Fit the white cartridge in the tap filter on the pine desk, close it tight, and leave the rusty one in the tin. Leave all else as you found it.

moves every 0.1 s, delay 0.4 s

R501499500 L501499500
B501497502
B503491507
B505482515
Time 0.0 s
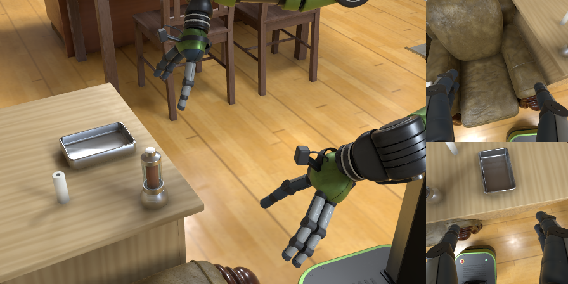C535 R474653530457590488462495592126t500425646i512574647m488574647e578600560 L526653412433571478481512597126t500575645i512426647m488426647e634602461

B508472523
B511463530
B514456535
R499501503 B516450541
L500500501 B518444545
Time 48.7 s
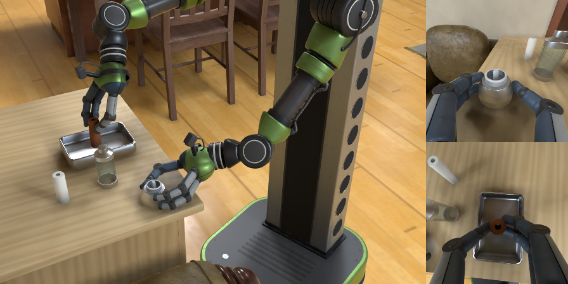C535 R430670515463589473441500580016t500483645i512516646m488516646e505602599 L467683470421523444443507582047t500532645i512470646m488465645e565598513

Rt500497500i500504500m500504500
Rt500496500i500505500m500505500
Rt500494500i500506500m500506500
hold
hold
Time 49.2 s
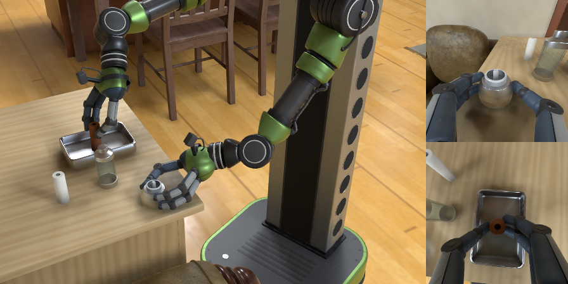C535 R430672515463589473441500580021t500481645i512519646m488518646e504602599 L467683470421523444443507582047t500532645i512470646m488465645e564598513

hold
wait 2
R502493501t500495500i500504500m500505500
R503485502
R506475504i500504500
R507467504
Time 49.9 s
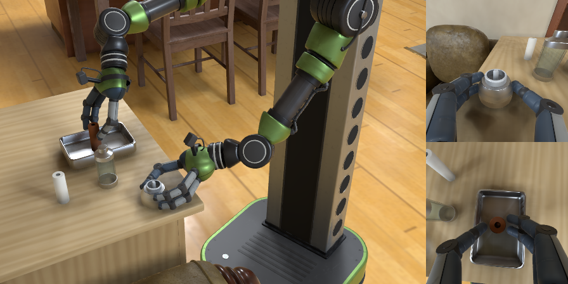C535 R430672515463589473441500580033t500475645i512525646m488524646e504602599 L467683470421523444443507582047t500532645i512470646m488465645e565598513

R505463495499499501500
R501464482499497501500
R494470463498496502500
R489478448498495502500
R486487437498494502500
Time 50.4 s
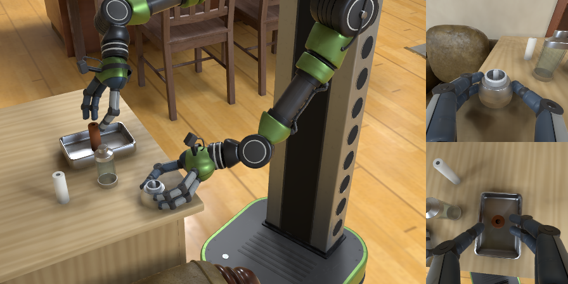C535 R432663516463589472440500580042t500470645i512529647m488529646e507601601 L467683470421523444443507582047t500532645i512470646m488465645e564598513

R485494433498494502500
R485502435498494503500
R487508439498494503500
R489512449498495502500
R491513459498496501500
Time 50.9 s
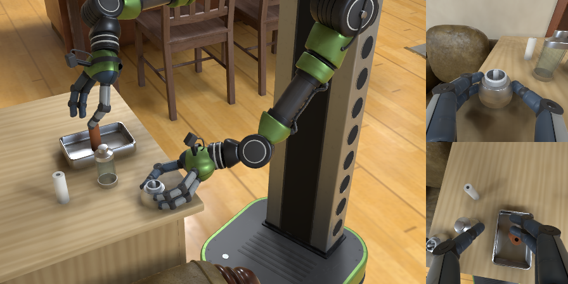C535 R428655497463587468435500576042t500470645i512529647m488529646e496601591 L467683470421523444443507582047t500532645i512470646m488465645e565598513

R494512472498497501500
R497510483
R499506492
R500503497
hold
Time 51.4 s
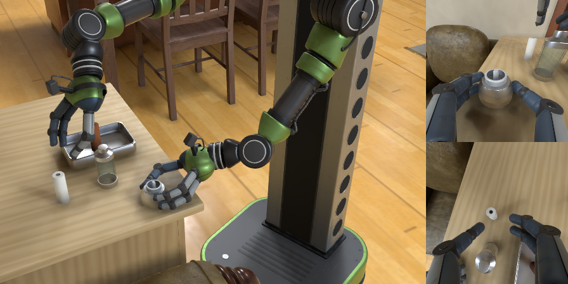C535 R423659477463585464431500572042t500470645i512529647m488529646e485598576 L467683470421523444443507582047t500532645i512470646m488465645e565598513

hold
hold
R500503498
R499507495t500501500
R497515493t500504499i500497499m500497499
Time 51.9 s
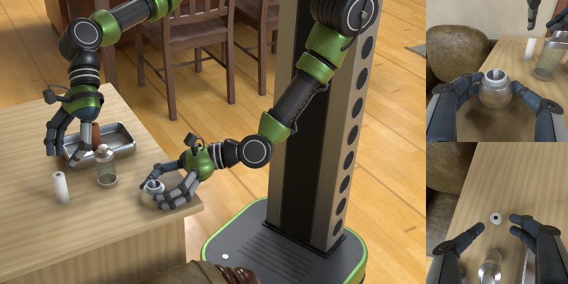C535 R422661474463585463430500571042t500470645i512529647m488529646e484597574 L467683470421523444443507582047t500532645i512470646m488465645e565598513

R496521492t500501500i500499500m500500501
R495524492m500499500
R495524494t500503501i500497501m500497501
R496519496t500504500i500496500m500495500
R497514498t500505500i500495500m500495500
Rt500505500i500495500m500495500
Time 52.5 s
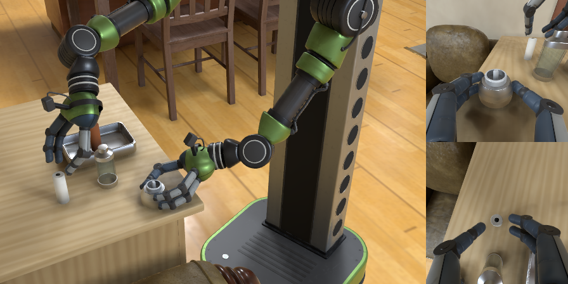C535 R421666472463585463430500571039t500472645i512528646m488528646e481595570 L467683470421523444443507582047t500532645i512470646m488465645e565598513

Rt500505500i500495500m500495500
R500501500t500505500i500495500m500495500
Rt500505500i500495500m500495500
Rt500505500i500495500m500495500
Rt500505500i500495500m500495500
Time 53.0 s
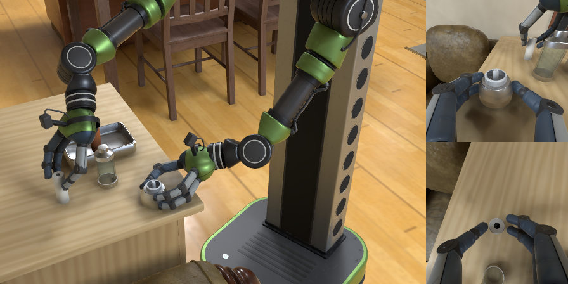C535 R420673470463585463430500571028t500477646i512523647m488523647e478593567 L467683470421523444443507582047t500532645i512470646m488465645e565598513

Rt500501500i500499500m500499500
Rt500504498i500497499m500497499
R501498501t500508497i500495498m500494498
R501493501t500510496i500494497m500493497
R502485501
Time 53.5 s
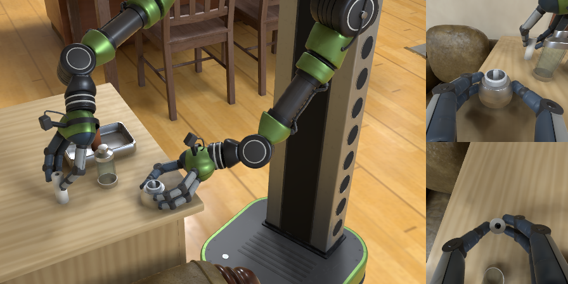C535 R419673470463585463430500571018t500482646i512517647m488518647e478593567 L467683470421523444443507582047t500532645i512470646m488465645e565598513

R505474501500499500500i500494498m500491497
R511466501500498500500
R524465501500496500500
R539469501500494500500
R554476502500492500500
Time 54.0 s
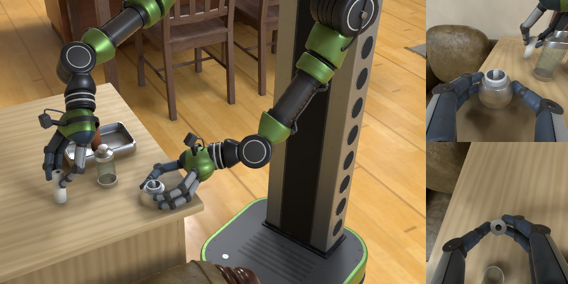C535 R419671470463585463430500571016t500484645i512516646m488518647e479594568 L467683470421523444443507582047t500532645i512470646m488465645e565598513

R565482502500490500500
R570485503500489500500
R571487502500489500500
R565489502500490500500
R558491502500491500500
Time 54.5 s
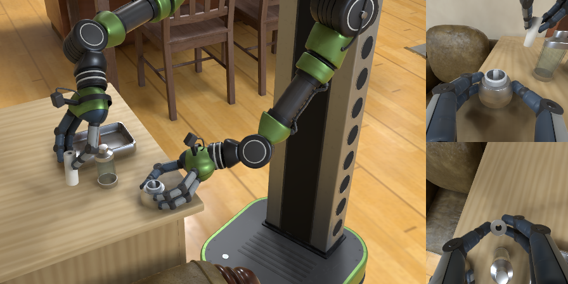C535 R432659470465585460425500566016t500484645i512516646m488518647e488598576 L467683470421523444443507582047t500532645i512470646m488465645e565598513

R549496502500492500500
R541501502500493500500
R531507502
R521511501499496500500
R512512501
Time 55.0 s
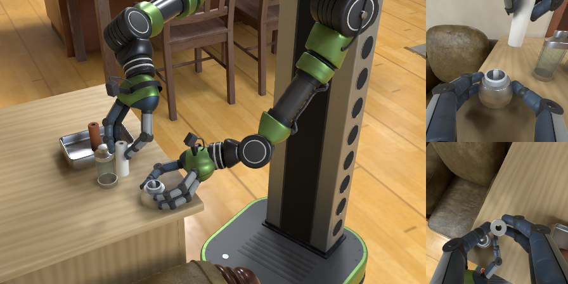C535 R458654471471585456417500555016t500484645i512516646m488518647e496601584 L467683470421523444443507582047t500532645i512470646m488465645e565598513

R506510501
R503506501500500499500
hold
hold
hold
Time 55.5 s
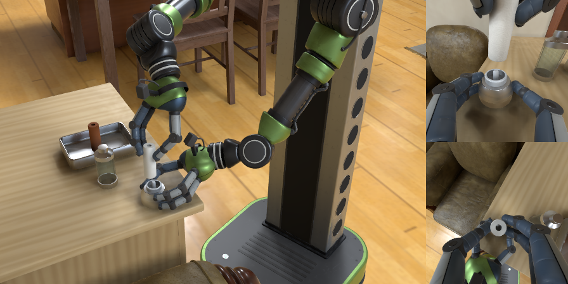C535 R468658471473585454414500550016t500484645i512516646m488518647e498601586 L467683470421523444443507582047t500532645i512470646m488465645e565598513

R501501499503500499500
R501502498507500499500
R501503497509500498500
R500503497509500498500
R500502497
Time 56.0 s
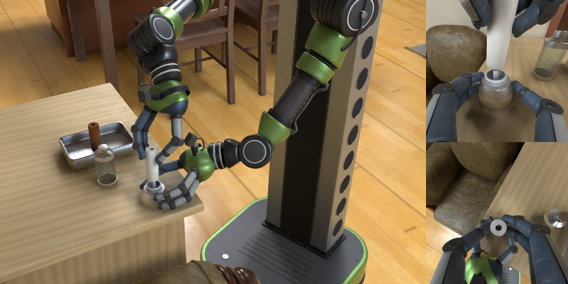C535 R468659471474585455414500551016t500484645i512516646m488518647e498601586 L467683470421523444443507582047t500532645i512470646m488465645e565598513

R500503499
R501503500
R501504501
R501506501
R500507501
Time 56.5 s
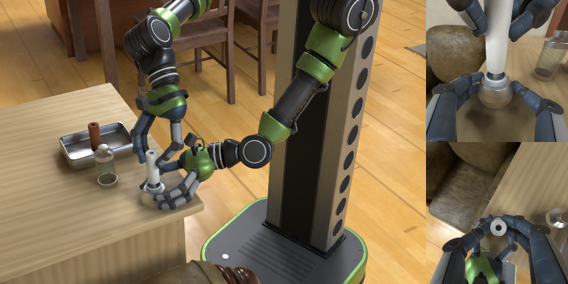C535 R468660470476590463414497550016t500484645i512516646m488518647e496600580 L467683470421523444443507582047t500532645i512470646m488465645e565598513

R500508501
R500508501
R501508500
R501507500
hold
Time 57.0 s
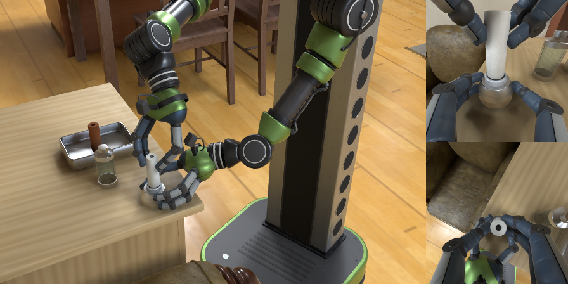C535 R468663470476590463414497550016t500484645i512516646m488518647e496600580 L467683470421523444443507582047t500532645i512470646m488465645e565598513

R501503501
hold
hold
Rt500506498i500496499m500493498
Rt500502500i500498500m500498500
Rt500499500i500501500m500501500
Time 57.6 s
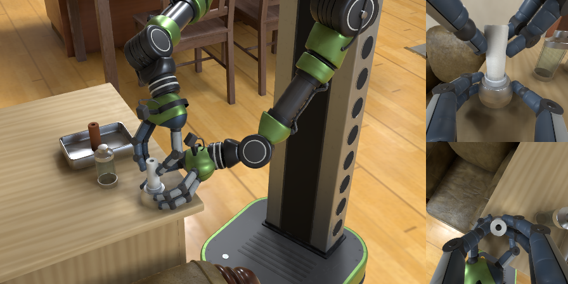C535 R468665470476590463414497550016t500484645i512516646m488518647e496600579 L467683470421523444443507582047t500532645i512470646m488465645e564598513

Rt500498500i500502500m500502500
Rt500497500i500503500m500503500
Rt500496500i500504500m500504500
Rt500493500i500506500m500506500
Rm500504500
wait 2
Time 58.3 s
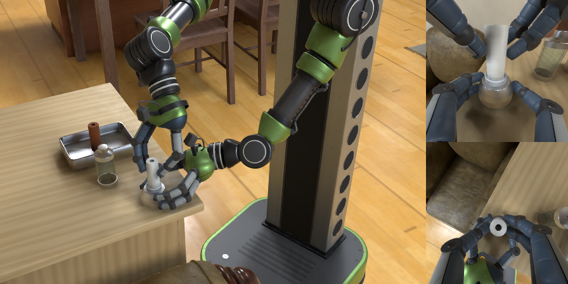C535 R468666470476590463414497550023t500480645i512520647m488521647e496600579 L467683470421523444443507582047t500532645i512470646m488465645e565598513

R501498501t500496500i500504500m500504500
R501492502t500489500i500511500m500510500
R502485504
R504473506
R504466508501500500500
R497466511503503497500
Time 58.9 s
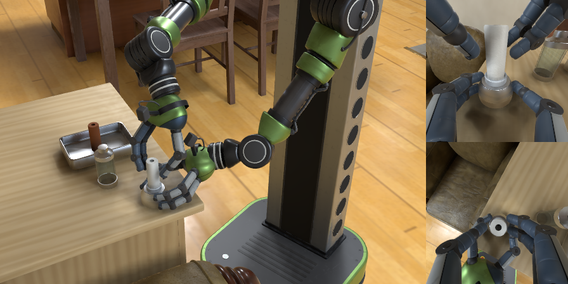C535 R468666470476590463414497550036t500473645i512526647m488526647e496600580 L467683470421523444443507582047t500532645i512470646m488465645e565598513

R486472513506507494500
R474483515509511491500
R465492516511514489500
R459498517513516487500
R457502518514517487500
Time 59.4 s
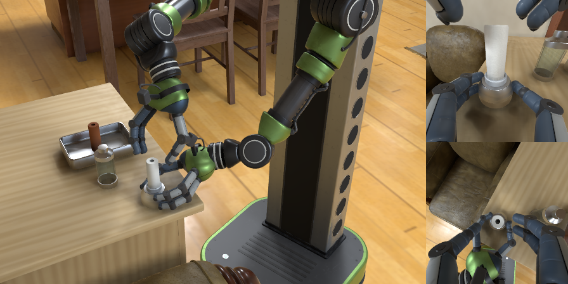C535 R469655473477591465414498551054t500464645i512535647m488534647e496600582 L467683470421523444443507582047t500532645i512470646m488465645e565598513

R457502517513517487500
R460502516513516488500
R465502514511514489500
R471501512509512491500
R479501509507509493500
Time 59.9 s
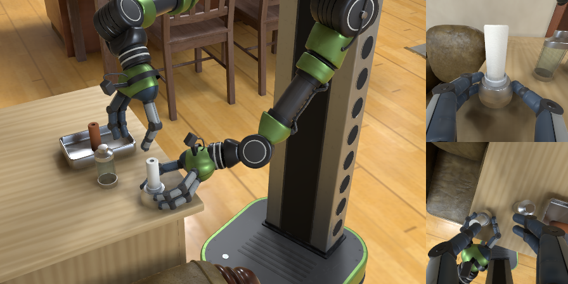C535 R454653479487598484426501567054t500464645i512535647m488534647e490598575 L467683470421523444443507582047t500532645i512470646m488465645e565598513

R486500507505506496500
R493500504
hold
hold
R500500501
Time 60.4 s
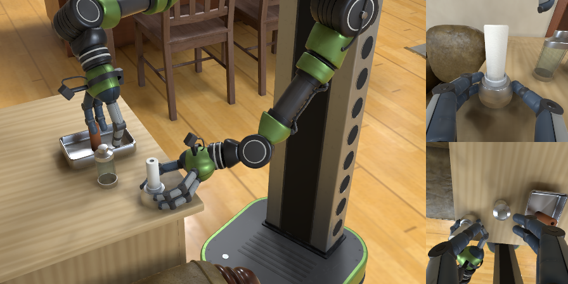C535 R442654484499600498439501579054t500464645i512535647m488534647e482595570 L467683470421523444443507582047t500532645i512470646m488465645e565598513

hold
hold
R501504501i500499500m500499499
R501509501t500501500
R501517501
R501523500
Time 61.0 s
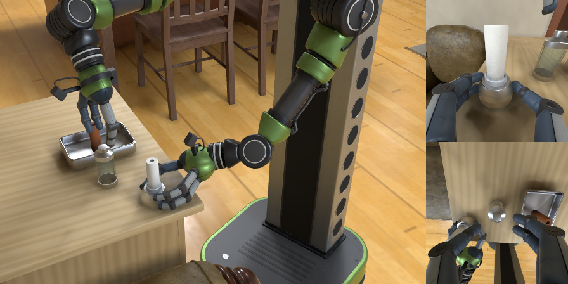C535 R441654485500600500440500580054t500464645i512535647m488534647e481595569 L467683470421523444443507582047t500532645i512470646m488465645e565598513

R501527500
R501526501t500504500i500496500m500497500
R501521501t500505500i500495500m500496500
R500515501i500495500
Rt500505500i500495500m500496500
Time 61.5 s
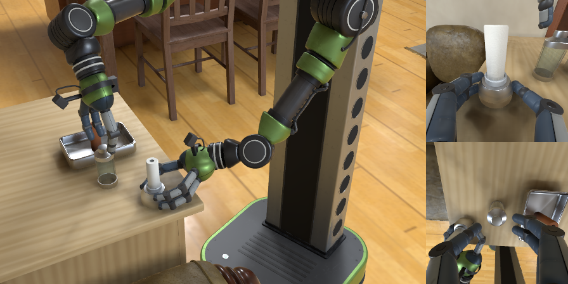C535 R441661485500600500440500580052t500465645i512534647m488533646e481595568 L467683470421523444443507582047t500532645i512470646m488465645e565598513

Rt500505500i500495500m500496500
Rt500505500i500495500m500496500
Rt500505500i500495500m500496500
Rt500499500i500499500m500496501
Rm500496501
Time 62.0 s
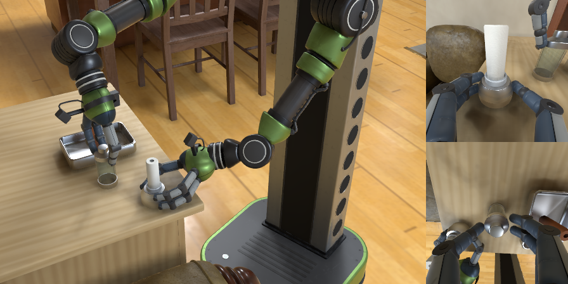C535 R441667485500600500440500580040t500471645i512528647m488528646e481594568 L467683470421523444443507582047t500532645i512470646m488465645e565598513

Rm500496501
Rm500494500
R501499500t500502499i500498499m500498499
R501493500500498500500t500506499i500496499m500497499
R502484500500495500500
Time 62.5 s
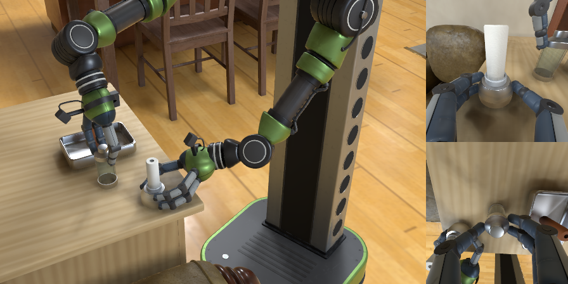C535 R441667485500600500440500580037t500471646i512526647m488523647e481594568 L467683470421523444443507582047t500532645i512470646m488465645e565598513

R503469499500489500500i500496499m500496499
R506457498500483500500t500506499i500495499m500495498
R512451494500479500500i500494499m500494498
R518450491500476500500t500507498
R525454488500475500500t500508498i500493499m500493498
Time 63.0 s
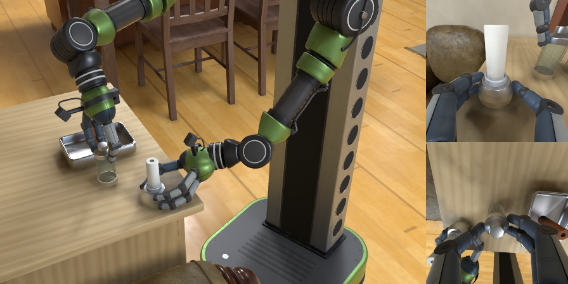C535 R441663485500600500437500577034t500472645i512525646m488522647e481594568 L467683470421523444443507582047t500532645i512470646m488465645e565598513

R530458485500474499500t500509497i500493498
R533464484501474499500
R534470482501474500500
R534478482500474500500t500507498m500494498
R534486481500474500500t500506499i500494498
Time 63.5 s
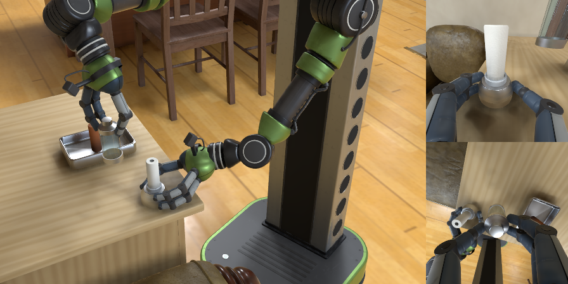C535 R448645481500600499416500554033t500473645i512525647m488522647e480593564 L467683470421523444443507582047t500532645i512470646m488465645e565598513

R534494482500474499500t500505499i500495499m500495499
R532501483500474500500t500506499
R525511488500477500500
R517520492500480500500
R509528497500482499500
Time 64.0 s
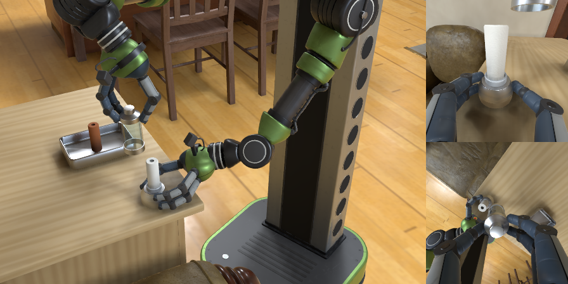C535 R461637474500600500402500521034t500473645i512525646m488522646e482589555 L467683470421523444443507582047t500532645i512470646m488465645e565598513

R504532499500484499500
R502533501500486500500
R501530501500488500500t500508498i500493498m500493498
R501523501500491500500t500509498i500492498
R501516501500493500500
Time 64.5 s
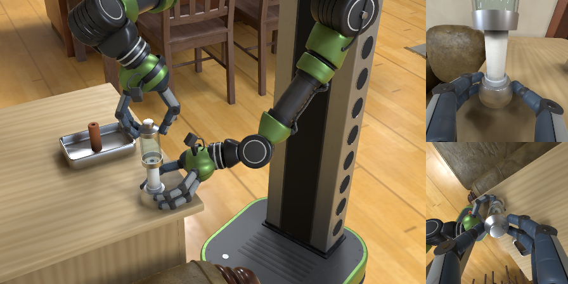C535 R468645470500600500400500493034t500473645i512525647m488522647e483586549 L467683470421523444443507582047t500532645i512470646m488465645e565598513

Rt500508498i500493498
R500503501t500506499i500494499m500495499
hold
hold
hold
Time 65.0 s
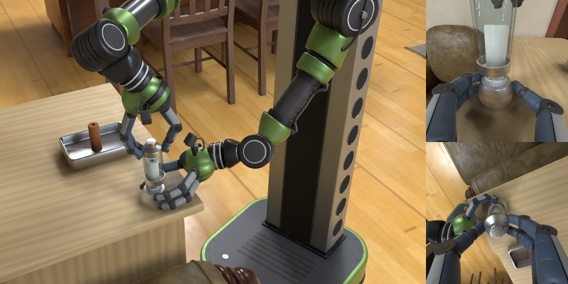C535 R468654470501600500402501480033t500473645i512525646m488522647e482584546 L467683470421523444443507582047t500532645i512470646m488465645e565598513

hold
R498502501
R496504501
R496506500
R498506501
R500506501
R500505501499504500500
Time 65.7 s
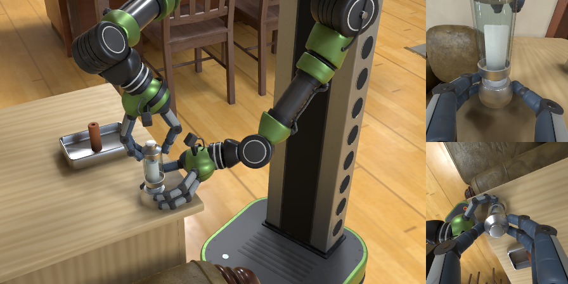C535 R467655470500600500402500480034t500473645i512525647m488522647e481583546 L467683470421523444443507582047t500532645i512470646m488465645e565598513

R500503501499521501500
R500502501500541501500
R500502501500557500500t500508498i500494498m500494498
R500502501500565499500t500510498i500493498
R500501502499569499500m500494498
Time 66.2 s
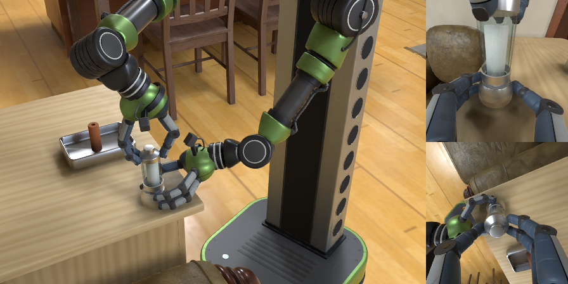C535 R467657470500600500402500482034t500472645i512524647m488522647e481584546 L467682470421523444443507582047t500532645i512470646m488465645e565598513

R500501502499570499500
R501501502499570500500
R501502501499570500500
R501502501499570500500
R500501500499566500500
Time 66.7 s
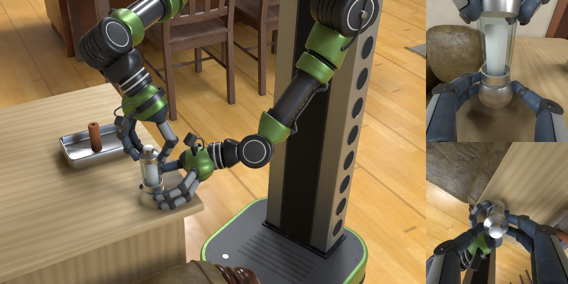C535 R466657470500600501417499555033t500472645i512524646m488521646e486593560 L467682470421523444444507582047t500532645i512470646m488465645e564598513

R500501500498549500500
hold
hold
hold
R499501501500502501500
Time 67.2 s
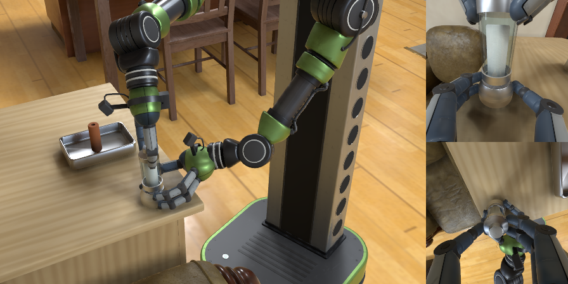C535 R467657470501600501494499600033t500472645i512523646m488521646e493597569 L467682470421523443444508582047t500532645i512471646m488465645e564598513

hold
hold
hold
Rt500507498i500495499m500496499
Rt500502500i500498500m500498500
